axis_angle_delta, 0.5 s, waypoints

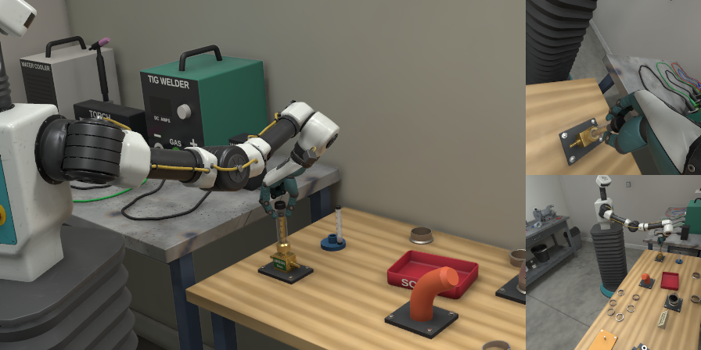R 548 -321 163, 0 0 -100, -23 97 1, 17, tips 15 31 124, 24 62 125, 6 64 126, -10 42 56, -22 42 51. Base. Camera -1141 -977 916, 87 36 -34, 35 -93 -8

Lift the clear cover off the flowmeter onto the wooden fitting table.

position: 0.2 0.0 1.6; rotation: -0.02 -0.01 -1.00 18.4; gripper: 0.3; thumb: 0.1 1.6 -0.5; index: -0.1 -0.6 -0.2; middle: 0.0 -1.0 -0.4; ring: 0.0 0.1 -0.1; little: 0.1 0.0 0.0
base: 0.0 0.0 0.0
